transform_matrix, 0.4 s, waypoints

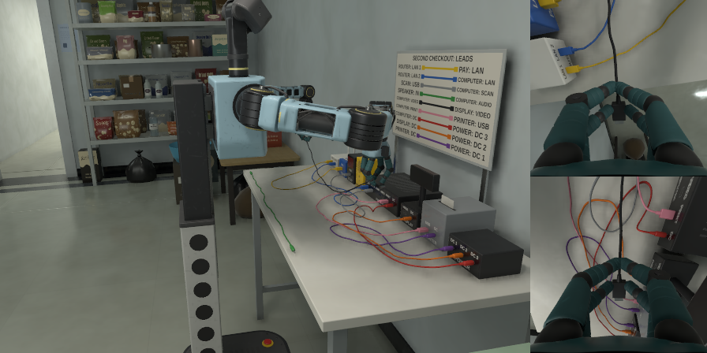R 464 -109 155, -1 5 -100, 99 17 0, 0, tips 19 -2 130, 19 7 132, -19 16 130, -19 -14 130. L 444 614 155, -1 -4 -100, -99 17 0, 0, tips 18 0 130, 19 -8 132, -19 -15 130, -19 15 130. Base. Camera -108 -1302 560, 17 94 -29, 98 -19 -3
right matrix: -0.167 0.986 -0.012 0.464 0.985 0.168 0.047 -0.109 0.049 -0.004 -0.999 0.155; gripper: 0.000; thumb: 0.019 -0.002 0.130; index: 0.019 0.007 0.132; middle: -0.019 0.016 0.130; ring: -0.019 -0.014 0.130
left matrix: -0.167 -0.986 -0.008 0.444 -0.985 0.167 -0.040 0.614 0.041 0.001 -0.999 0.155; gripper: 0.000; thumb: 0.018 0.000 0.130; index: 0.019 -0.008 0.132; middle: -0.019 -0.015 0.130; ring: -0.019 0.015 0.130
base: 0.000 0.000 0.000

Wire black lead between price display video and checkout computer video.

right matrix: -0.485 0.874 -0.021 0.465 0.873 0.486 0.039 -0.113 0.045 0.001 -0.999 0.132; thumb: 0.019 0.027 0.108; index: 0.019 -0.036 0.093; middle: -0.019 -0.028 0.098; ring: -0.019 0.028 0.098
left matrix: -0.241 -0.971 -0.008 0.472 -0.970 0.241 -0.044 0.476 0.044 -0.003 -0.999 0.110; thumb: 0.018 -0.029 0.107; index: 0.019 0.037 0.093; middle: -0.019 0.026 0.099; ring: -0.019 -0.025 0.101
